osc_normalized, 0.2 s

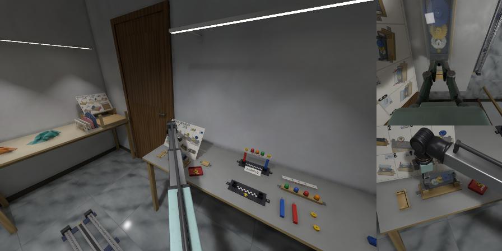R 663 -676 108, 0 0 -100, -1 100 0, 13. Camera 5 92 771, 49 -77 -40, -84 -54 0

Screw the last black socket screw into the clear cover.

[0.000, 0.000, 0.000, 0.002, -0.002, 0.668, 0.73]
